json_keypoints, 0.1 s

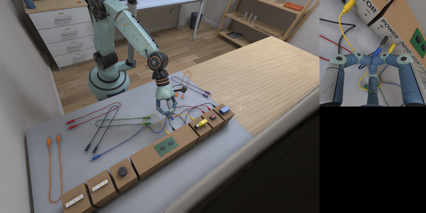R 585 97 72, 58 -6 -81, 16 -97 19, 1, tips 0 -11 133, 7 3 131, -6 4 134. Base. Camera 885 -189 636, -50 38 -78, 54 84 6
{"arm": {"points": [516.0, 104.8, 169.1, 583.8, 107.4, 69.5, 587.2, 87.0, 73.5], "thumb": [0.0, -11.1, 132.7], "index": [6.9, 2.9, 131.4], "middle": [-5.9, 3.9, 133.8]}, "base": [0.0, 0.0, 0.000]}

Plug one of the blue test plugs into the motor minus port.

{"arm": {"points": [519.9, 144.0, 153.0, 592.9, 152.4, 57.6, 598.2, 133.7, 62.1], "thumb": [0.0, -4.0, 127.6], "index": [-0.5, -0.3, 125.9], "middle": [4.4, -2.4, 125.2]}, "base": [0.2, 0.0, 0.000]}
